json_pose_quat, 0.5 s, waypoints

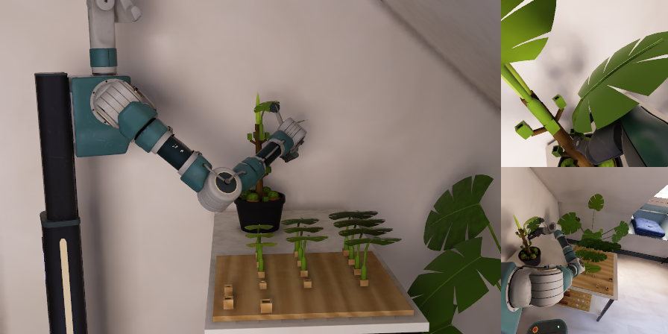R 574 56 254, -38 74 -55, 89 46 1, 2, tips 17 33 124, 18 56 126, 6 45 62, -10 43 56, -22 42 51. Base. Camera -196 -1810 594, 35 92 -19, 93 -36 -2
{"arm": {"position": [0.574, 0.056, 0.254], "rotation": [0.403, -0.457, -0.753, -0.248], "gripper": 0.002, "thumb": [0.017, 0.033, 0.124], "index": [0.018, 0.056, 0.126], "middle": [0.006, 0.045, 0.062], "ring": [-0.010, 0.043, 0.056], "little": [-0.022, 0.042, 0.051]}, "base": [0.000, 0.000, 0.000]}

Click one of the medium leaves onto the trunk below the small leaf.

{"arm": {"position": [0.575, 0.057, 0.249], "rotation": [0.406, -0.458, -0.751, -0.246], "gripper": 0.000, "thumb": [0.019, 0.049, 0.118], "index": [0.020, 0.038, 0.118], "ring": [-0.010, 0.042, 0.057], "little": [-0.021, 0.041, 0.051]}}
